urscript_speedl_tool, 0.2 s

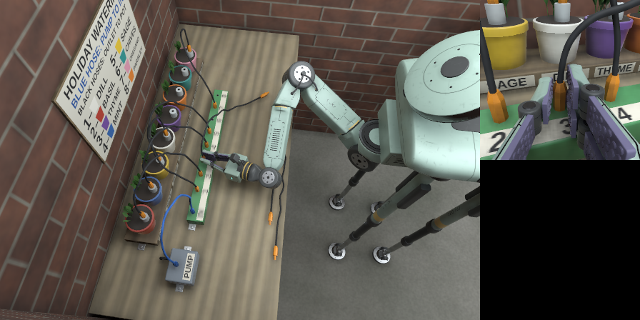R -123 1063 550, -90 16 40, 40 -1 92, 14. Base. Camera 1131, 0 89 45, 100 0 0

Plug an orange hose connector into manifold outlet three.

speedl(in_tool([0.000, 0.000, 0.000, 0.00, 0.00, 0.00]), a=5)
rq_move(255)
set_base([0.000, 0.000, 0.00])
